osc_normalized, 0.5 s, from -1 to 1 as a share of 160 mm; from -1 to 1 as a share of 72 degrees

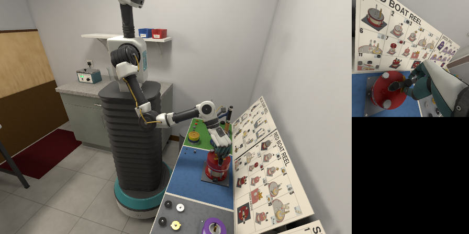R 509 -413 171, -1 -1 -100, 67 -74 0, 14, tips 14 27 125, 15 67 125, 6 44 64, -10 41 57, -22 42 51. Base. Camera 334 -1015 712, -6 86 -51, 100 8 2

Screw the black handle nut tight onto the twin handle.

[-0.002, -0.001, 0.000, 0.007, 0.000, 0.746, 0.66, 0.008, -0.008, 0.000, 0.000, 0.000, 0.000, 0.000, -0.011, 0.047, 0.002, -0.004, 0.041, -0.003, -0.010, 0.030, 0.000, 0.000, 0.000]
